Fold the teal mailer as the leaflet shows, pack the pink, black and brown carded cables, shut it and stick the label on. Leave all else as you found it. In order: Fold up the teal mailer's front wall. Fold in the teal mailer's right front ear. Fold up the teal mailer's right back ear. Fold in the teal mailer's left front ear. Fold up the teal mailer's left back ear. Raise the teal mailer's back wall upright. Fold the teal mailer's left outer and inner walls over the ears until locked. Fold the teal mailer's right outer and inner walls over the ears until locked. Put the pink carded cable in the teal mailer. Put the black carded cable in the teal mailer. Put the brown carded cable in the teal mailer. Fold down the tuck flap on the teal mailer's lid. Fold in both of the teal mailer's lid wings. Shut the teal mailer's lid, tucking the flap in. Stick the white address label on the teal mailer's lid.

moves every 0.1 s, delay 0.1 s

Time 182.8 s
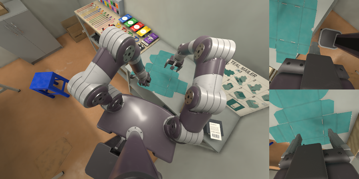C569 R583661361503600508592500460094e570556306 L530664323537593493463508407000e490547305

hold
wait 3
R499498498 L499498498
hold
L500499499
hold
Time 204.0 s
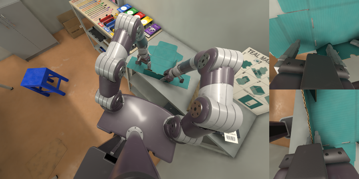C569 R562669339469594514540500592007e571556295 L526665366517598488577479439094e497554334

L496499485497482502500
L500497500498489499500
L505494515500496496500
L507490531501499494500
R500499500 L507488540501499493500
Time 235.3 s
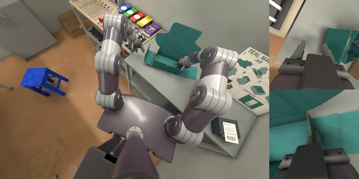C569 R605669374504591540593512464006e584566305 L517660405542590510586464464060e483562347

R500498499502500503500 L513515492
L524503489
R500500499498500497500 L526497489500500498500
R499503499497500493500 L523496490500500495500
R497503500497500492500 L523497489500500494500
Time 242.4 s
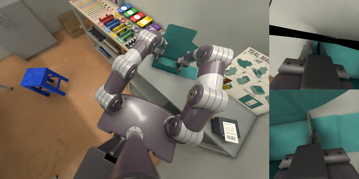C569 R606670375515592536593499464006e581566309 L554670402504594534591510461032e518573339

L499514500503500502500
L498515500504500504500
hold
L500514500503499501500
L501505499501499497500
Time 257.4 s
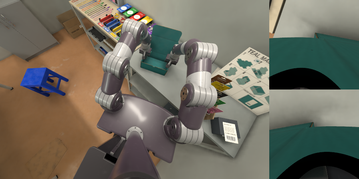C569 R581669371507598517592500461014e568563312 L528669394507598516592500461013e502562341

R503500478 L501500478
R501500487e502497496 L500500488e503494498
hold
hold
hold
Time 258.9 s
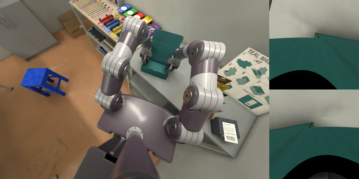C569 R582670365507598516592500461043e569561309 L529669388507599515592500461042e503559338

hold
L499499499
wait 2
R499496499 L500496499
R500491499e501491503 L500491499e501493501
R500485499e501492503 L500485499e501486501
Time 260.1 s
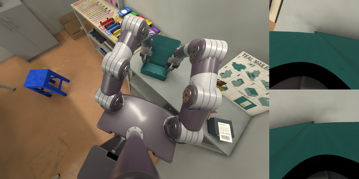C569 R582667366507598517592500461043e569558309 L529666388507599516592500461042e502556338

R500478499e501480501 L500477499e501479501
R500478499e501480501 L500478499e501480501
R500478499e501480501 L500479499e501481501
R500478498e500480501 L500478499e501480501
R499478498e500480501 L500478498e501480501
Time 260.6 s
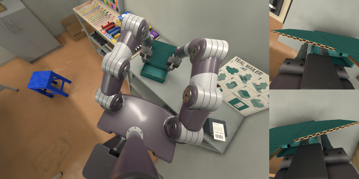C569 R582667366507598516592500461043e569558309 L529666388507599515592500461042e502556338

R499479499e500481502 L500479499e501480501
R500478499e501480502 L500478499e501480501
R500476499e501479501 L499476499e500479500
R500478499e501480501 L499477499e500479500
R500479499e501481501 L499479499e501481501
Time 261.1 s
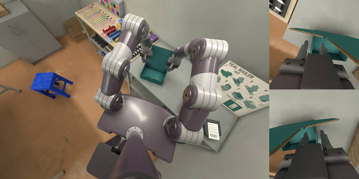C569 R582667366507598516592500461043e569558309 L529666388507599516592500461042e502556338

R500479499e501481501 L500480499e501481501
R500482499e501483502 L500482499e502483502
R500488499e501488503 L500487498e502487503
R500493499e501494502 L500493499
hold
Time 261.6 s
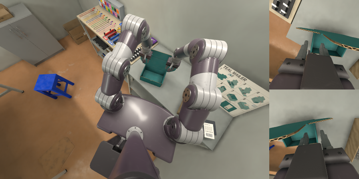C569 R582669366507598516592500461043e569560310 L529668388507599515592500461042e503558338

hold
R499498499
hold
R500499498500500500493 L500498499501500500540
R502498492500497500500 L500498498502502501540
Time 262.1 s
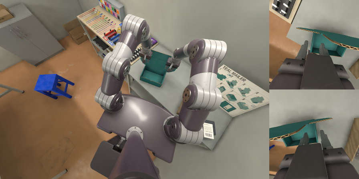C569 R582669366507598516592500461036e569560309 L529668388507598516592500461060e503558338

R506497484499493500500 L501499497503506502534
R510496472498489499500 L502499495505510502500
R514495462497485499500 L503498494508513502500
R516495457497482499500 L503498493508515502500
R517495456497481499500 L503498493508515501500
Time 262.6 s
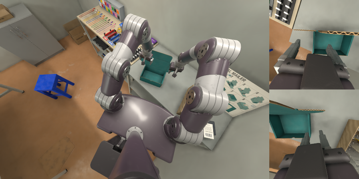C569 R587667350504599515599498483036e574553302 L530668386508597525582508444094e504556335

R516495457496482499500 L502499494507515500500
R516494457496482499500 L502499494506515499500
R516495457496482499500 L502498494506514499500
R516495457496482498500 L503498494505513498500
R516495456496481498500 L503499494504513497500
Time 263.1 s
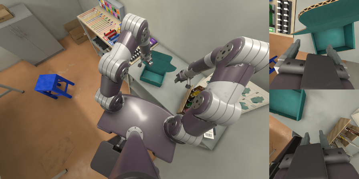C569 R596664328502599510598496517036e580545292 L531667383517593533564514425094e503554333

R517495456496481499500 L502500494504513496500
R517495456496482499500 L502499494504513495500
R516495456496482498500 L502499494503513495500
R516495456496482498500 L502499494502512495500
R516495456496482499500 L502500493502512494500
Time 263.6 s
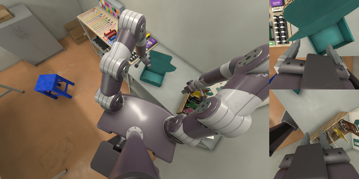C569 R605662305501600505587496550036e586540280 L533667381533589532546515412094e500553336

R516495456496482499500 L502499493501511493500
R516496456496481498500 L502499494501511493500
R517501456496481498500 L502499494501511493500
R516506457496482499500 L501499494500511493500
R513508464496485499500 L502499494500511492500
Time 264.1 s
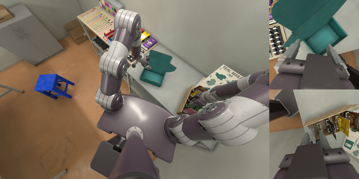C569 R613662282501600500564499577036e593538268 L535667378550583525528512405094e495554340

R510509473497488499500 L502500494500512492500
R506506484498493499500 L502499495499512492500
L502499495499511492500
L501499495499511491500
L501499494499512491500
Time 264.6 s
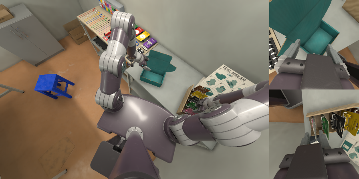C569 R616665275502600498555500583036e597540266 L536667375566574511508507401094e490559345

L501499494499513492500
L502499494500513492500
L502499494500514492500
L502499494499515492500
L502499494499515493500
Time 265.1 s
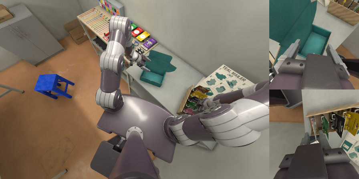C569 R616665275503600498555500583036e596540266 L538667372577563491483507402094e486566351

L502499495500516493500
L502499494501517494500
L502499494502517495500
L502499495501515496500
L502499496501512497500
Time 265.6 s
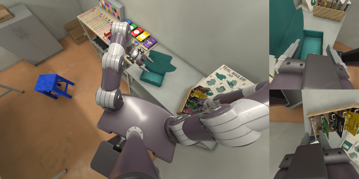C569 R616665274503600498555500583036e596540266 L539667370577556468455511411094e487574355

L501499497501507498500
hold
hold
R501505497 L499499499500500500500
R502511497
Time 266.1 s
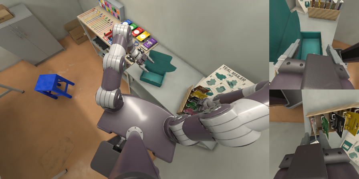C569 R616666274503600498555500583036e598541266 L539667369575554463450512415094e487576355

R503519498500501500500
R502523499
R501520499500501499500
R500514499
R499506498
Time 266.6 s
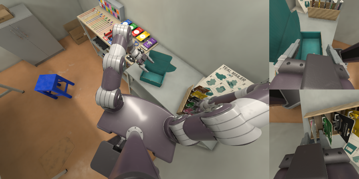C569 R617676274503600498557501582036e602550268 L539667369575555463450512415094e487576355

R499501499
hold
hold
R499499499500500500464
hold
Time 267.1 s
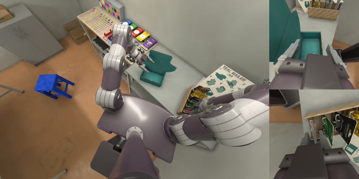C569 R617677274503600498557500582034e602551268 L539667369575555463450512415094e487576355

hold
hold
hold
hold
R499498499
R499488499
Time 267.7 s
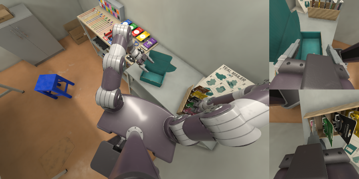C569 R617677274503600498556500583000e602550268 L539667369575555463450512415094e487576355

R499476498
R498463498
R497453499
R494449502
R488453506
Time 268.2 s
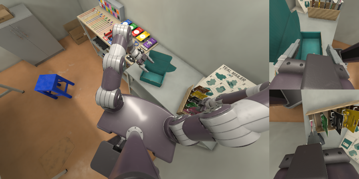C569 R616656274503600498557500582000e591534262 L539667369575555463450512415094e487576355

R475470515
R463488524
R457498528 L500499500
R457500529501501502500
R467501528501506506500
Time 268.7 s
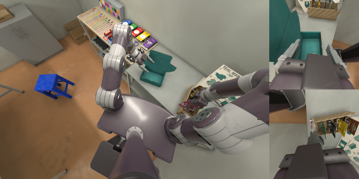C569 R599649286503600497557501582000e576529264 L540667369575554463450512415094e488576355

R479503528500512509500
R486505529500515511500
R488505529501516511500
R488504529501516511500
R487503529500516511500
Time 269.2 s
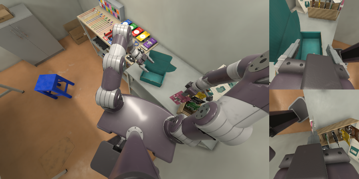C569 R590651302485599498576513564000e579533275 L539667369575555463450512414094e487576355

R486504529500516511500
R486504529500516511500
R487504529500516510500
R488504529500516510500
R487504529500516511500
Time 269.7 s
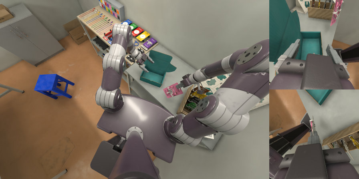C569 R584654318467594503587529540000e583540285 L539667369575555463450512414094e487576355

R487504530501516511500
R488503529501516510500
R487503529500516510500
R487504529500516510500
R487504529500516511500
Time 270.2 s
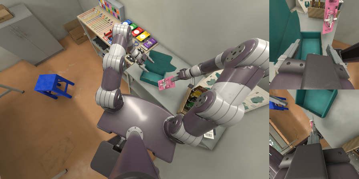C569 R577656334453587514588546513000e586547293 L539667369575555463450512414094e487576355

R487504529500517511500
R488504529500517510500
R488503528500516510500
R487503528500516511500
R487504529500516511500
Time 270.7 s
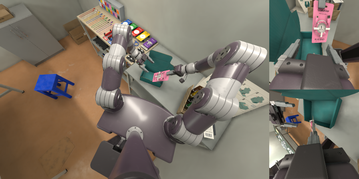C569 R570659350443577529578562487000e586555300 L539667369575555463450512414094e487576355

R488504528500516510500
R490503523500513508500
R493501516500509506500
R496500507501505503500
R499499501501502501500
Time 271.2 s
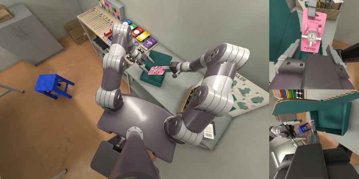C569 R566661360441570540565570472000e585561304 L539667369575554463450512414094e487576354

R500499499
hold
L501500499
L504501500
L508502500
L513504499
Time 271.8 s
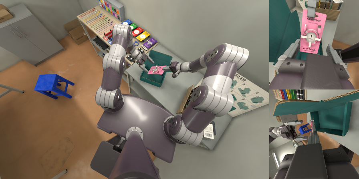C569 R566661361441570541565571472000e585561304 L541667369575554463450512415094e489577355

L516506499
L517508497
L516508495
L512507494
L508505495
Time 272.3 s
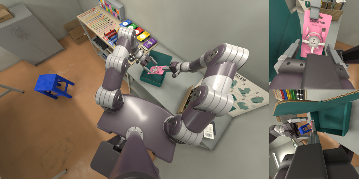C569 R566661361441570541565571472000e585561304 L549671368575555463449512415094e494581354

L504502497
L501500498
hold
hold
L499499499500500500481
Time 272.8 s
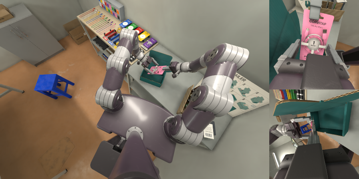C569 R566661361441570541565571472000e585561304 L551673367575555463450512415094e495581354

hold
L500499499
hold
L500499499500500500493
L499499499500500500504
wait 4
R500499499500500500535
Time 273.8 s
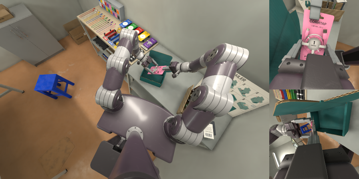C569 R566661361441570540565571472000e585561304 L551673367575555463450512415081e495581354

hold
hold
hold
R502496496
R507490493
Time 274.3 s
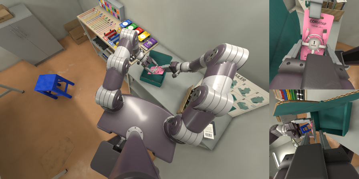C569 R566661360441570540565571472035e585560303 L551673367575555463450512415079e495582354

R511486491 L500499498
R512485490
R512485490 L500502499501500502500
R511485491 L500507500502499505500
R511489491500499499500 L500514500504497509500
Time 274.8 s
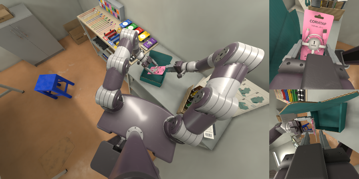C569 R573653356441570541565571472035e588554298 L551674367574557464449511414079e496581354

R511496489500495497500 L500520500505496514500
R513500486500491494500 L500523500506496517500
R519502481501488492500 L500525501506496518500
R522503478501485491500 L500526501506496518500
R522504477500485490500 L500525500507496518500
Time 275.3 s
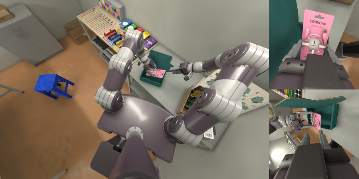C569 R581653348443576531576563485035e591553295 L551688368555580475453505412079e504581351

R522504477500485490500 L500525500507496518500
R522503477501484490500 L500525500506496518500
R522503477501484490500 L500525501506496518500
R522503478500485489500 L500525501507496517500
R522503478500485489500 L500524501506496513500
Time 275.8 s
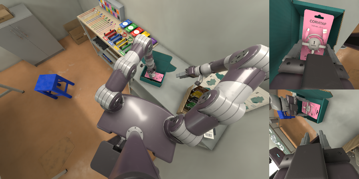C569 R594655336451585517587548510035e595551291 L551702369526596489458501409079e515586346

R521503477500484490500 L500525500503498507500
R521503477500484490500 L499523500501499503500
R521503478501485490500 L498517500
R521503478501485490500 L498511500
R522503477500484489500 L498508499
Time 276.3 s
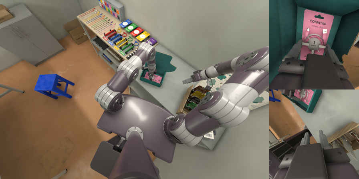C569 R606657324463593506588532536035e597549287 L551713369519598492460500408079e518596345

R522503476500484489500 L499505499
R522503477500485490500 L499503499
R522504477500485490500 L499504499
R522504478501484489500 L499503499
R521504478501484489500
